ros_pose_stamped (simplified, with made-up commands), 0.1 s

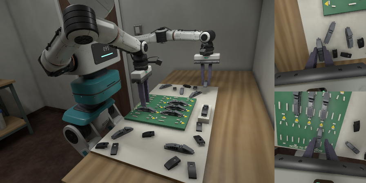R 356 -42 81, 0 0 -100, 0 -100 0, 34. L 607 278 74, 0 0 -100, -100 2 0, 22. Base. Camera 667 -684 426, -44 82 -37, 89 43 -12
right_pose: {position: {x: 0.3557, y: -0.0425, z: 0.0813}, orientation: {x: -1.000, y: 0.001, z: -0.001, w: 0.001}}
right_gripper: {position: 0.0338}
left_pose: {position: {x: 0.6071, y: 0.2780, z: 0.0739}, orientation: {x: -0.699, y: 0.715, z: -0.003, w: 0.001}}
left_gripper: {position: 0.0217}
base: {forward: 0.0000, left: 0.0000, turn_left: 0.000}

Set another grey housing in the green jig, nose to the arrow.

right_pose: {position: {x: 0.3522, y: -0.0633, z: 0.0883}, orientation: {x: -0.998, y: -0.060, z: -0.001, w: 0.001}}
left_pose: {position: {x: 0.5781, y: 0.2464, z: 0.0869}, orientation: {x: -0.761, y: 0.648, z: 0.001, w: -0.001}}
left_gripper: {position: 0.0000}
